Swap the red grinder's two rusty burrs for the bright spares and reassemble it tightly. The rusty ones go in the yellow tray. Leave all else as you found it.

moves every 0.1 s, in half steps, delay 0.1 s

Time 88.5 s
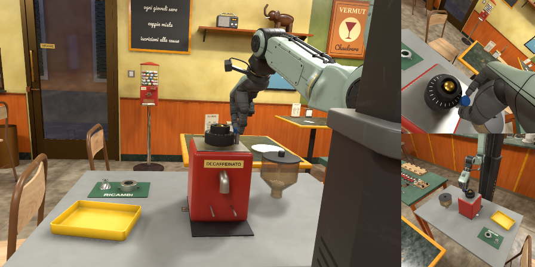C512 R535537451499600500494500600016t520531649i520581650m508552583r486549574e570505344

R498500501499562498500t500501500m499500506r500500506
R500500500499564498500t500504500i500497500m499500505r500500504
R498500501500568500500t500505500i501493500
R498500501500568500500t500505500i501490500
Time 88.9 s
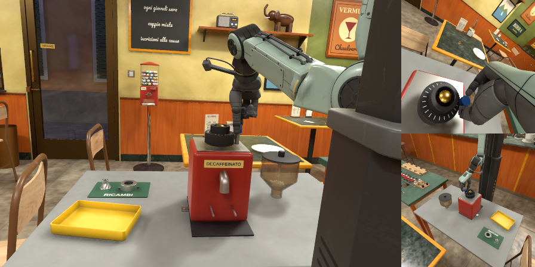C512 R535537451500600500536500593014t520533649i520581650m508552589r486549579e568505348

R498500501499542498500t500504500i500496500
R500500500499514498500t501500500i499500500
Rt501505499i501496499m500500499r500500499
Rt502509497i502491497m500500496r500500496
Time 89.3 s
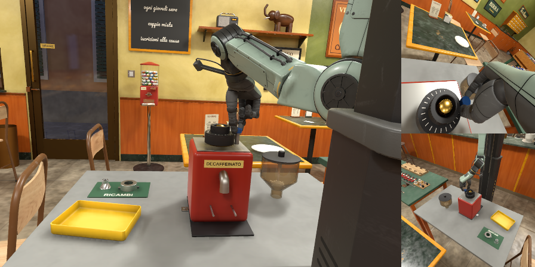C512 R535537451500600501559499581010t519535649i521576650m508552590r486548579e564504354

Rt501512496i502488496
Rt501511497m500500496r500500496
R498500501498484501500t501512497i501488497m500500496r500500497
R500500500498454501500r500500497
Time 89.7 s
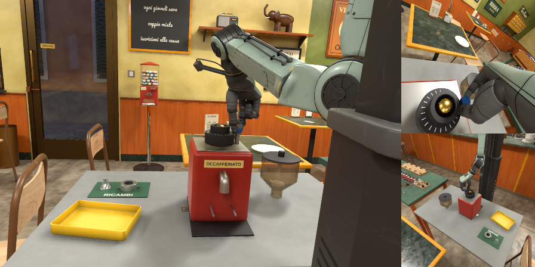C512 R535537451500600500555500584008t519536648i521575650m508552585r486549575e565505353

R500500500500434500500m500500496r500501497
R500500500503430501500m500500496r500501497
R500500500501434502500
R500500500500438500500m500500496r500501497
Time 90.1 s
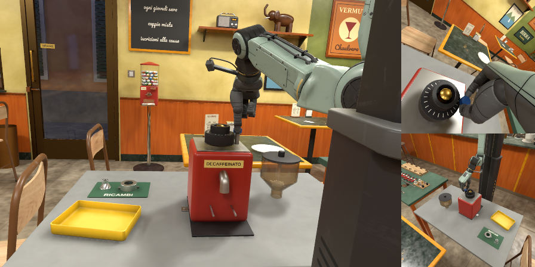C512 R535537451500600500508500600008t520536648i521575650m508552580r486550571e570505346

R500500500500440500500
R500500500501440502500
R500500500501440502500m500501498r500501498
R502500499500440500500
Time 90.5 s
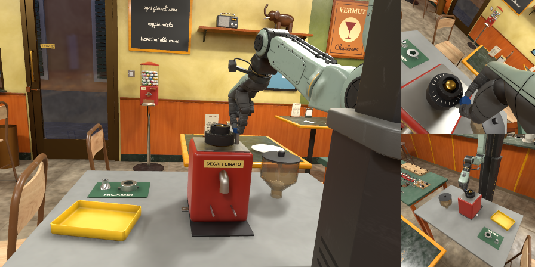C512 R535537451500600500463500593008t520536648i521575650m508553577r486551569e570505345

R500502500500438500500
R500502500500436500500t500511497m500501499
R500500500498454501500t500506499i501495499
R500500500498480501500t500501500i500501500m500500501
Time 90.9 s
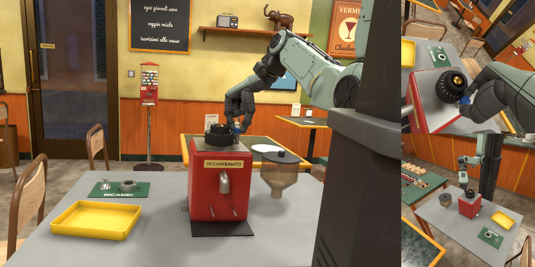C512 R535537451500600500428500569009t520536648i521575650m508554576r486551567e569505352

Rt500499500m500499501
Ri500501500
R500502500500518500500t500499500i500501500
R500502500500544500500t500499500i500501500
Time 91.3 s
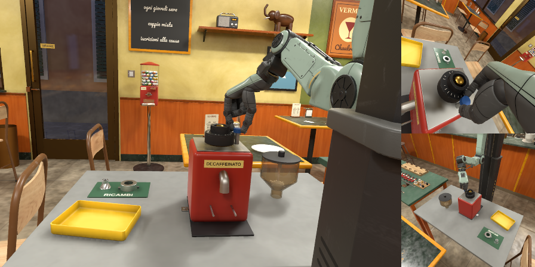C512 R535537451500600500428500569011t520535648i521577650m508553577r486551567e569505353

R502500499500560500500t500496500i499505500
R502500499500564500500t500496500
R500502500499562498500t500498500i499505500r500500501
R498500501501562497500i500502500m500499506r500498506
